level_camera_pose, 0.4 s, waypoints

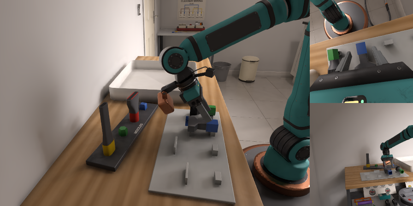R 179 366 633, 55 83 -10, -18 0 -98, 62. Camera 460, -1 46 89, 100 1 0
R545592408555583490482500402062

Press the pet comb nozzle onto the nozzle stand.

R547598408555583490482500402062
